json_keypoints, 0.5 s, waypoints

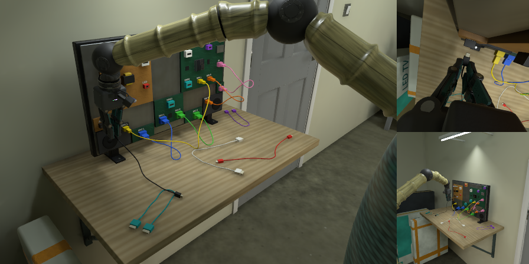R 863 274 161, 15 1 -99, 11 -99 0, 12. Camera 14 575 589, 71 -54 -45, -60 -80 1
{"arm": {"points": [845.6, 272.1, 279.7, 861.7, 289.6, 161.0, 865.1, 258.1, 161.1]}}

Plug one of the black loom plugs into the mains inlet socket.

{"arm": {"points": [855.0, 276.5, 284.6, 871.7, 288.2, 165.9, 873.8, 268.3, 166.0]}}
